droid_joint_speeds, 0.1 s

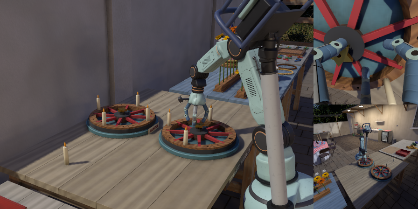R joints 32 11 106 11 55 36, 373 -214 91, 1 6 -100, 27 -96 -5, 73, tips 0 -46 147, 38 22 147, -38 22 147. Torso joints 158. Base. Camera -209 1285 753, 44 -83 -34, -88 -48 1

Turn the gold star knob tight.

[0.18, 0.04, -0.06, -0.02, 0.05, -0.52, 0.51, 0.000, 0.011, 0.003, 0.000, 0.000, 0.000, 0.000, 0.000, 0.000, 0.000, 0.000, 0.000, 0.00]
